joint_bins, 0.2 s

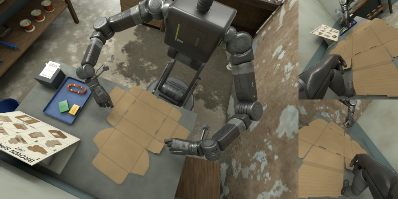R joints 57 51 -57 81 104 -60 -56, 531 -232 46, 6 14 -99, 34 93 15, 28, tips 16 17 106, 16 77 108, 6 44 74, -10 40 66, -22 39 60. L joints 50 42 -42 80 92 -68 -54, 537 208 45, 6 -14 -99, -33 93 -15, 29, tips 16 -17 107, 16 -77 108, 6 -44 75, -10 -40 66, -22 -39 60. Torso joints 275. Base. Camera 724 132 900, -37 -19 -91, -53 85 4

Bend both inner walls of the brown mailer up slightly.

117 141 132 139 137 119 107 75 128 128 128 128 128 128 128 128 128 128 128 128 128 128 128 117 141 132 138 139 118 109 75 128 128 128 128 128 128 128 128 128 128 128 128 128 128 128 128 128 128 128
